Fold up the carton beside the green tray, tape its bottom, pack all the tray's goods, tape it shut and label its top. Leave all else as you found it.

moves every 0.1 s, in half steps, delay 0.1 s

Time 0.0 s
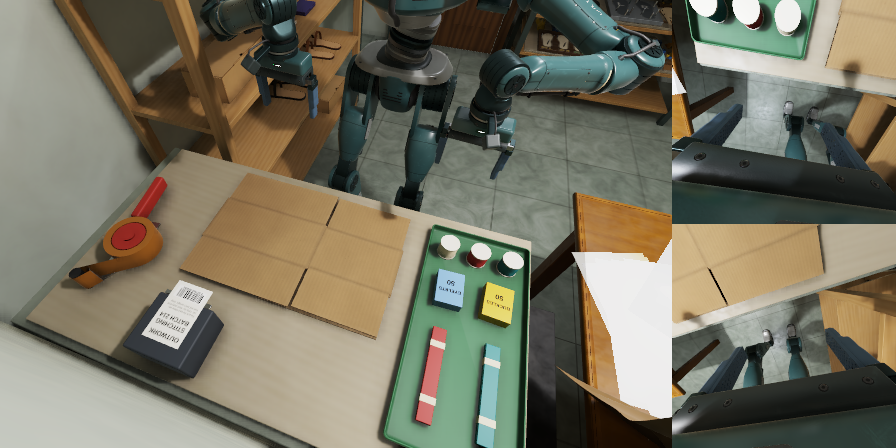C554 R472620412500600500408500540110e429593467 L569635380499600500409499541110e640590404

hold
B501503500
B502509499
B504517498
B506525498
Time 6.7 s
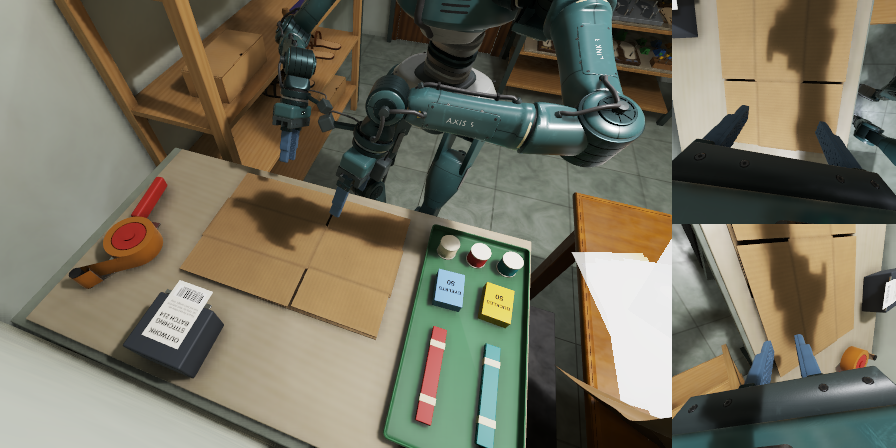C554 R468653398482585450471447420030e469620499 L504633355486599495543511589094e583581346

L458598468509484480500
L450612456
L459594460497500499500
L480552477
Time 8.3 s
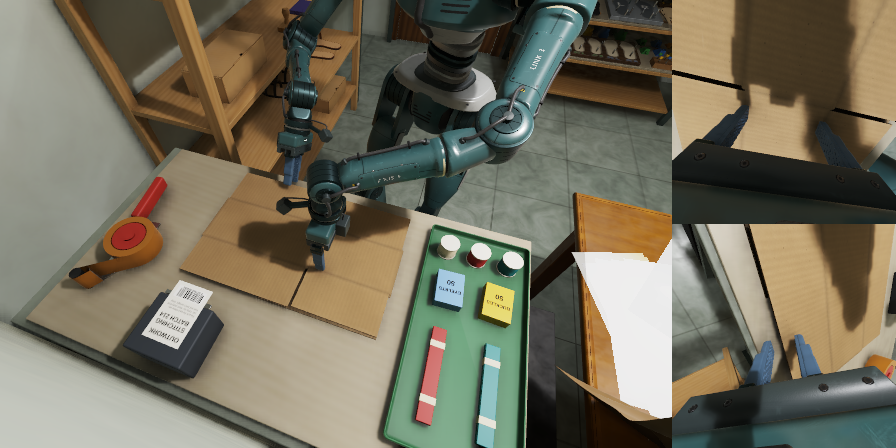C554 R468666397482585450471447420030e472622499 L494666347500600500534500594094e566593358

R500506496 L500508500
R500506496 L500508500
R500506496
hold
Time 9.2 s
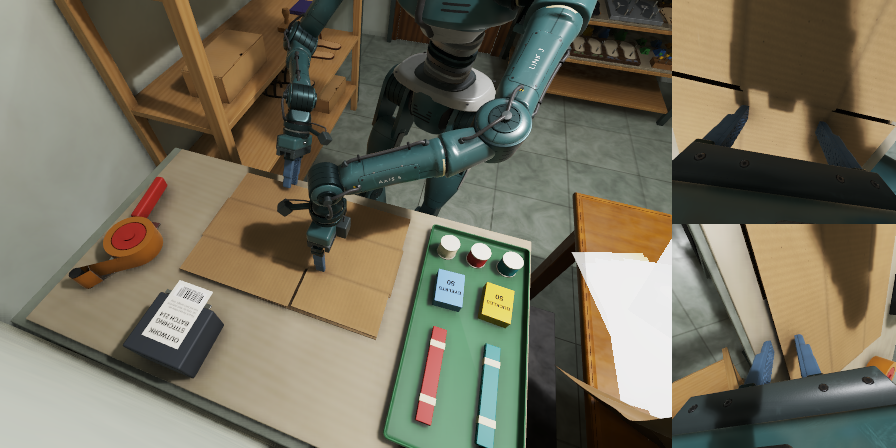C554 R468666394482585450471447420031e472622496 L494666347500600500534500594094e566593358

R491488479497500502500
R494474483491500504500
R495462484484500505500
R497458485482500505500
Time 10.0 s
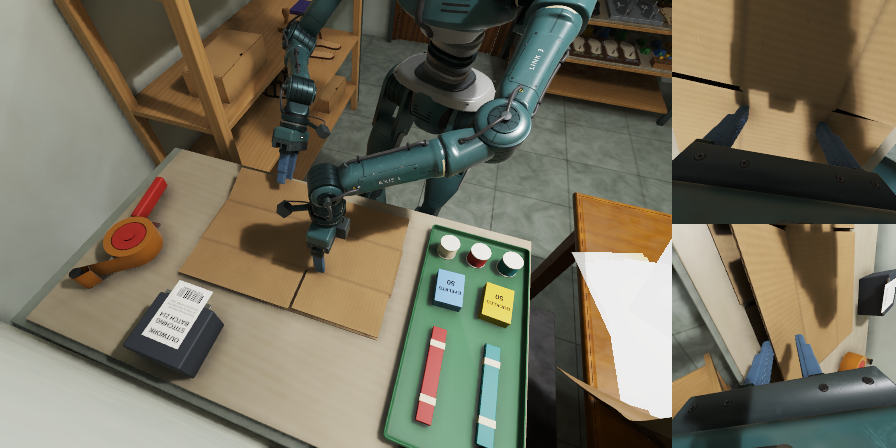C554 R466656390477575438475434429032e471622498 L493666346499600500533500594094e566593358

R491504468485500503500
R491518468488500503500
R493518478492500503500
hold
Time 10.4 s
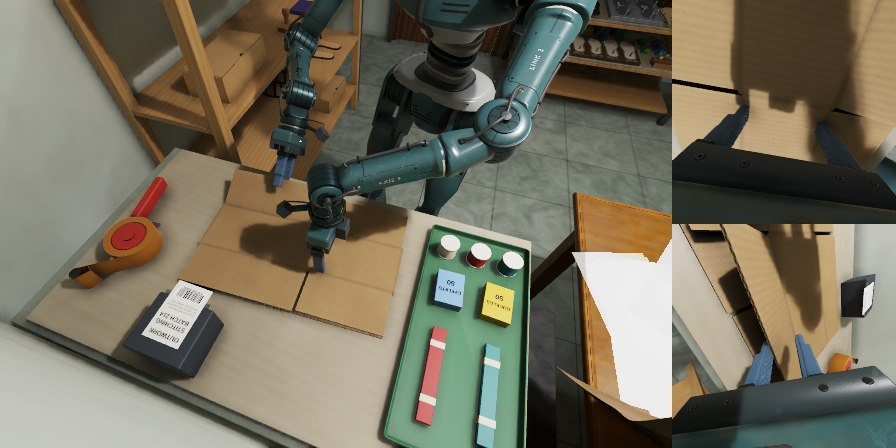C554 R464658385475569432477428435031e473624496 L493666346499600500533500594093e566593358

hold
hold
R488496482496492500500
R483498470494486502469
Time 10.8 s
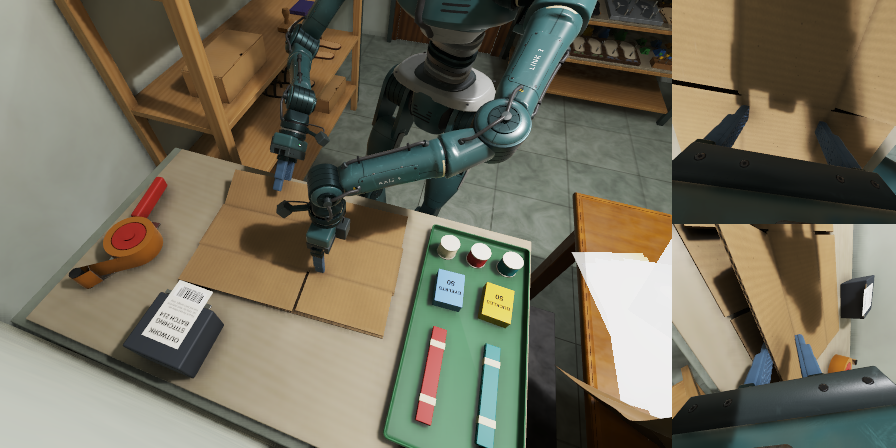C554 R464658384476569432477427435031e472623496 L493666346499600500533500594093e566593358

R484498475
R491496487
hold
R497496495
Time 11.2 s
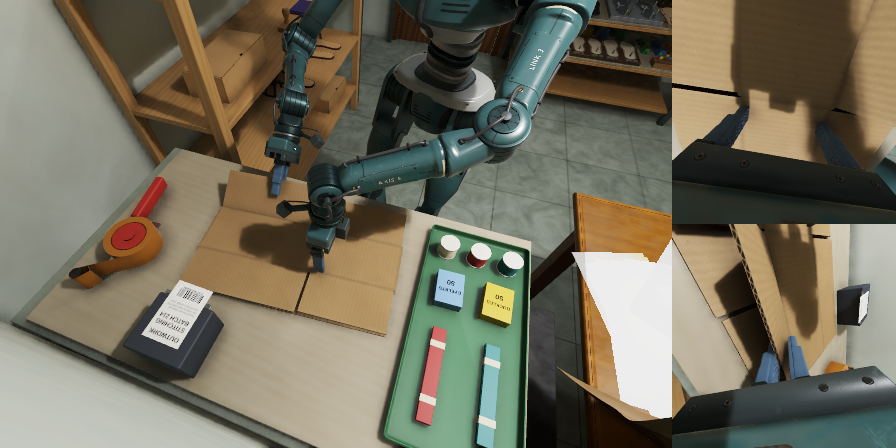C554 R462658381479567429482426436006e471622495 L493666346499600500533500594093e566593358

R497504499502500499500
hold
hold
L509468511501498497460
L514418515501496497460
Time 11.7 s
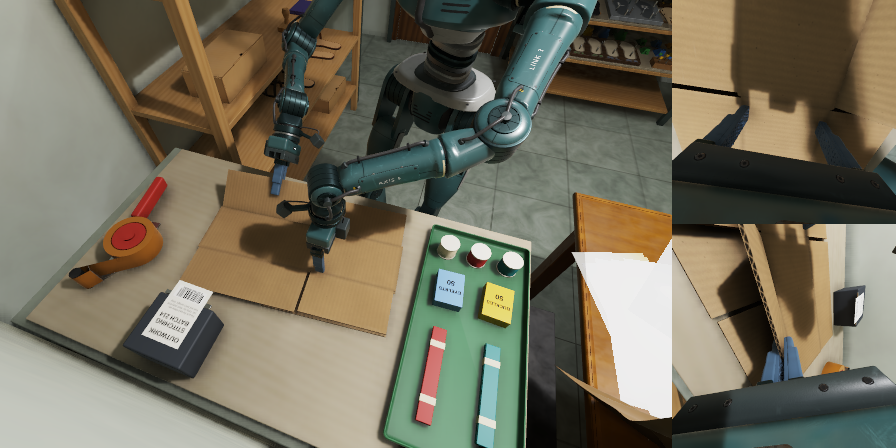C554 R462657380479566428483425437003e471622495 L493666347499600500533500594092e567593357

L511376510497494499460
R500496500 L510372512497492499460e523446469
R500472496509502499500 L510376520498492501462e516446473
R498442489515504497500 L511380531494494502500e510450479
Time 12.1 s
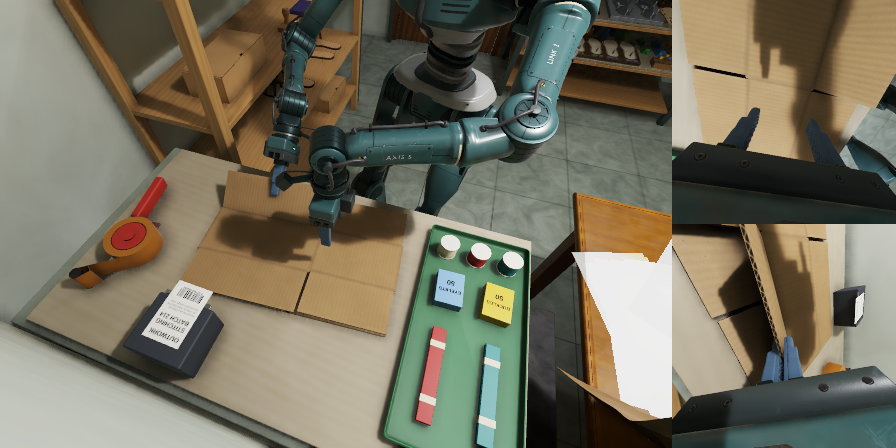C554 R462657380480566428482425436003e470621494 L496642350500600499528501596056e572583351

R499424484517504496500 L508390542474498507500e511456484
R499424484517504496500 L506398553452504514500e504456488
R498426482516504495500 L502404565440508517500e482450498
R497426481516504495500 L501406575438508519500e459422507
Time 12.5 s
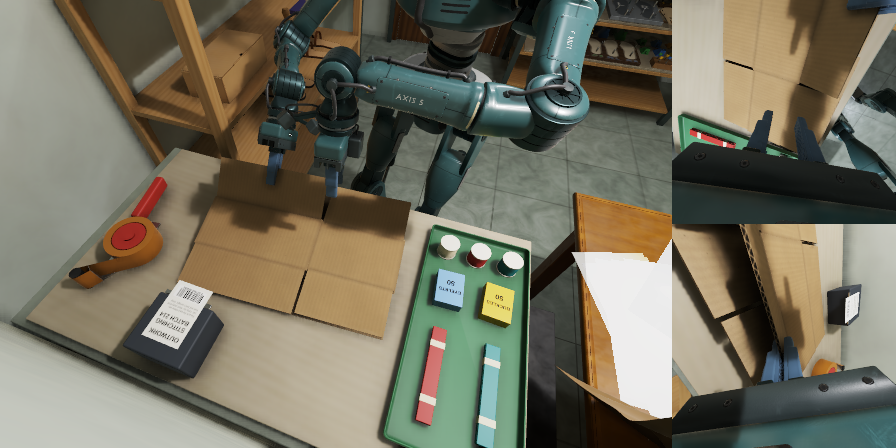C554 R461642377479574436479433429003e465615483 L498619359492597475527526593032e572573348

R495426477518504495500e488482463 L502406580438508519500e442386521
R494428476520504494500e491450427 L505412573442506516500e436370537
R495428470523504492500 L503444546463504509500e456414531
R494430468522506490500 L501482516e484470513
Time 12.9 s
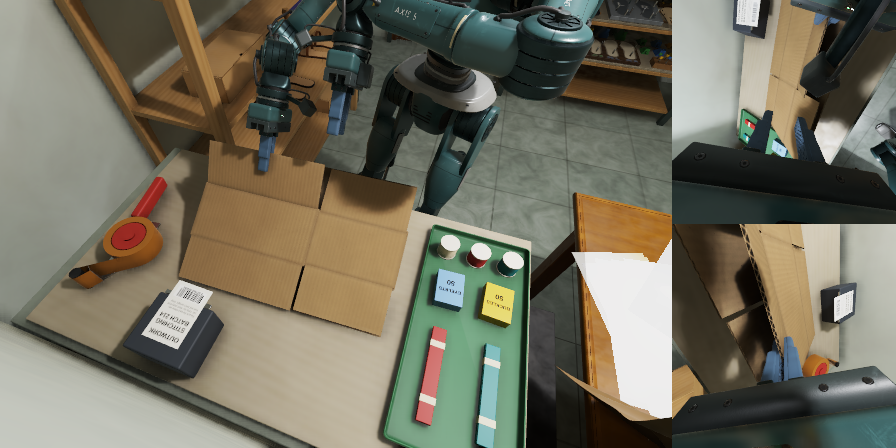C554 R460626372481583448475444421003e463605468 L498600375477575438525566571032e561551354

R493434467521506491500 Le500498500
R492436469519504492500
R496456483511502495500 L498500501500500500500
hold
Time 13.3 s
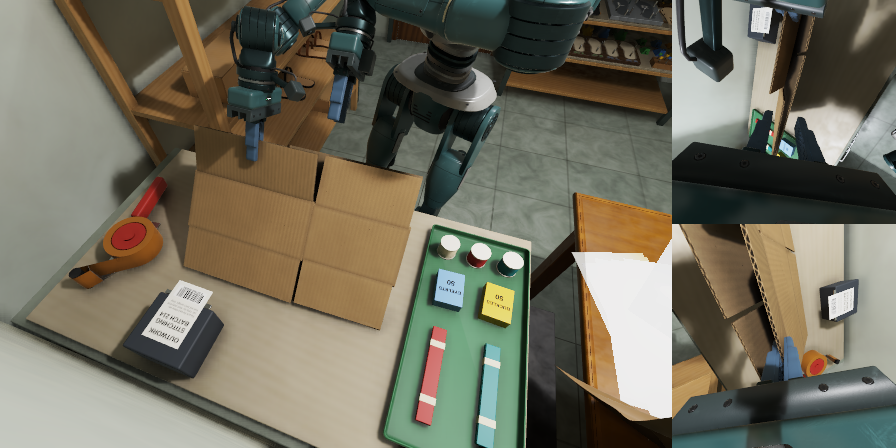C554 R459612366484591462469459414003e463593454 L499599375478574437525567570032e561550354

hold
hold
L483512492503500498500e496488505
L465522482506500498500e494484506
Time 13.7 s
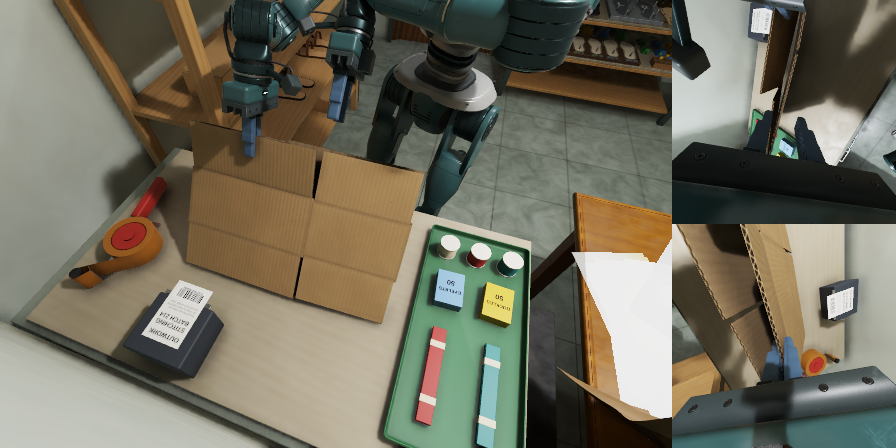C554 R459612366484591462469459414003e463594454 L498600375478574437525567570032e560550354

L457524478506500498500e490498507
L460526478506500498500e491512504
L472532475e494516502
L483536473
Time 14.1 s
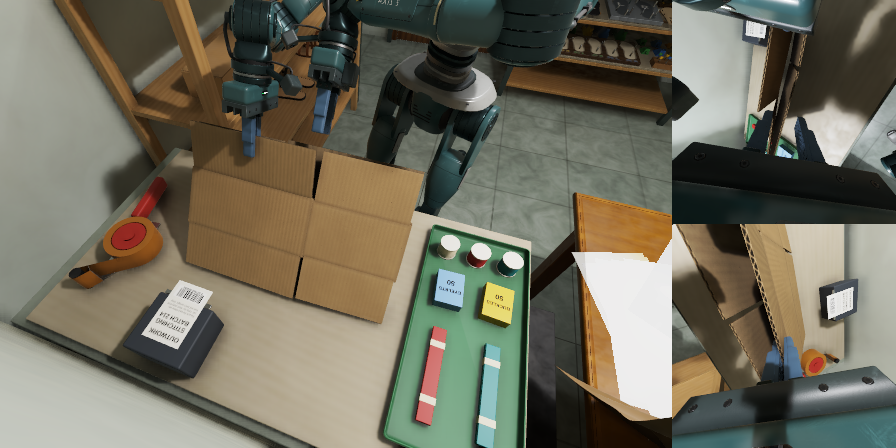C554 R459612366484591462469459414003e463594454 L490605371479577440526563573032e558551356

L489538472
L490538470
L490536470
L493536474500502500468
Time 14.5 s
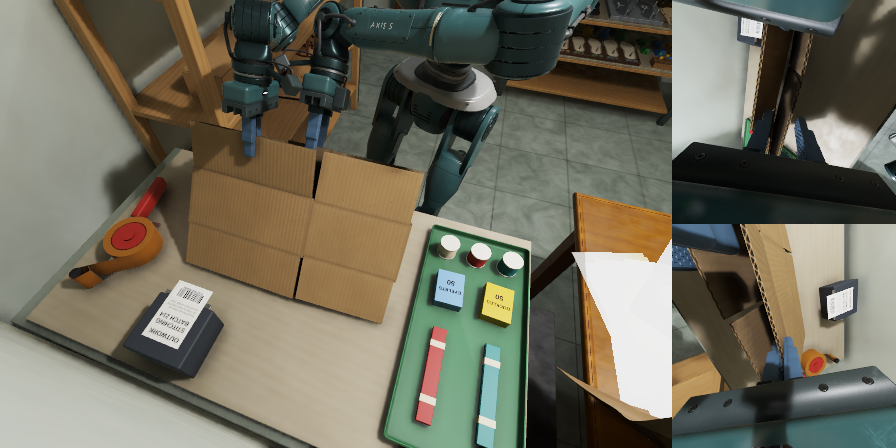C554 R459612366484591462469459414003e463594454 L487613365479577440526563573032e559555355

L496526486
L500512500500500500500
L502504506
hold
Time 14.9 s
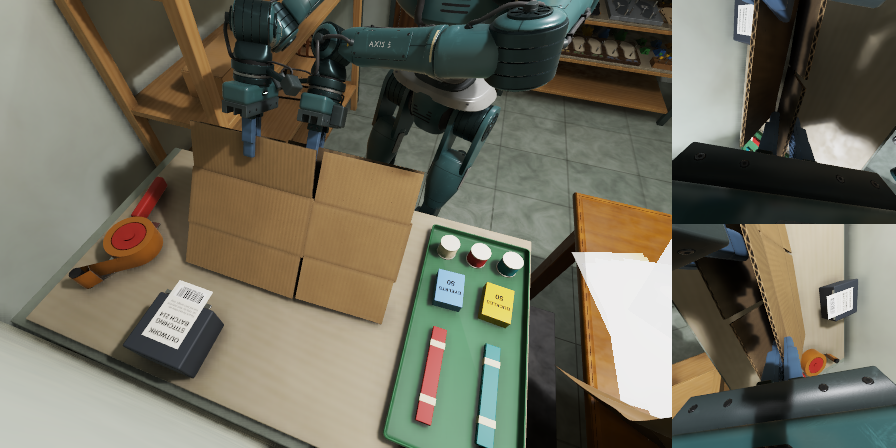C554 R459612366484591462469459414003e463594454 L486618362479578440526563573005e559557354

hold
hold
R498476497500516486500 L508488512493516490500
R496452493501532473500 L516478525489532479500
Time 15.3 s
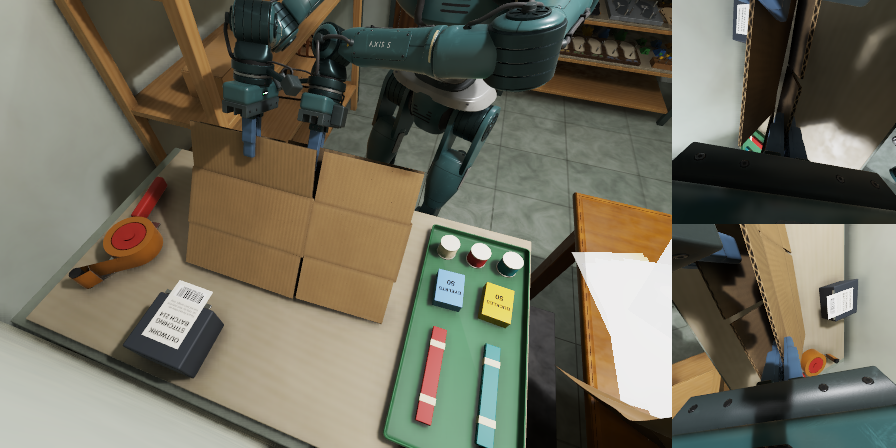C554 R459612366485591462468459414003e463593453 L487618363479577440528563572003e559556354

R496442493500540467500 L525472531486540475500
R496446493498540468500 L528474529489542476500
R496452493499542469500 L529476526490542478500e518460495
R496456493499542469500 L532476524491544479500
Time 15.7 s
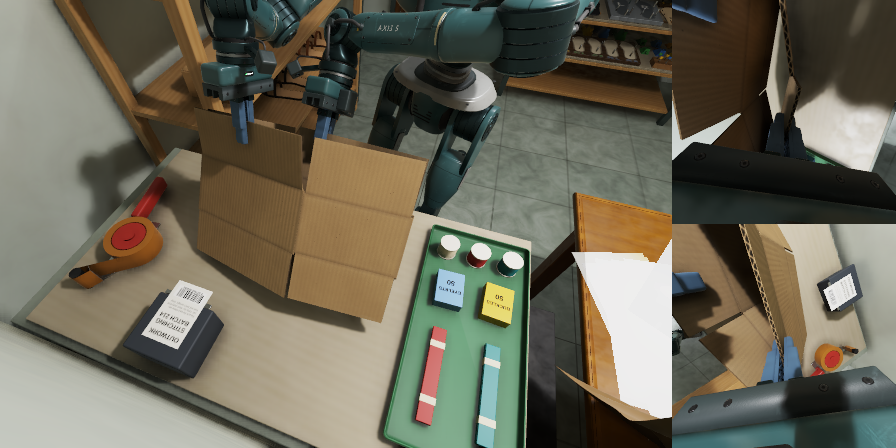C554 R458600364496594466437472428003e465586447 L492612369475576440558562553003e561549354

R497464495499540469500 L536478519491544482500
R497468495502540470500 L539478516493546485500
R497478495504540469500 L540482510496546486500
R497484495504540469500 L541482504497546488500
